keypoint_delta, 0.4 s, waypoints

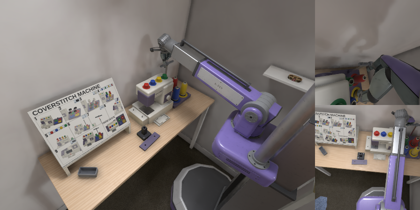R 101 583 1122, 21 98 -5, -1 5 100, 35, tips 15 10 122, 15 85 123, 6 37 87, -9 31 79, -18 32 70. Base. Camera 921, 6 66 75, 100 -8 0

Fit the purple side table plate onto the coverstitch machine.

R455501345517499513493497520t500500500i500500500m500500500r500499499l500500501 B500500500
